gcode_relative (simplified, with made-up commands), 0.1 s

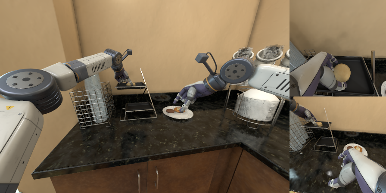R 564 -27 1070, -12 54 -83, 97 22 0, 53, tips 15 0 125, 15 93 126, 6 43 74, -10 40 66, -21 39 59. L 767 291 1124, 40 -39 -83, -71 -71 0, 48, tips 15 -4 125, 15 -90 126, 6 -44 74, -10 -42 63, -22 -40 57. Base. Head 14 17. Camera 141 23 1231, 93 23 -29, 24 -97 0

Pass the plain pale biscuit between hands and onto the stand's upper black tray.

T1 G91 G1 X0.0 Y0.0 Z0.0 A0.0 B0.0 C0.0 S53.2
T2 G91 G1 X-2.9 Y-0.4 Z12.4 A0.0 B0.0 C0.0 S48.4
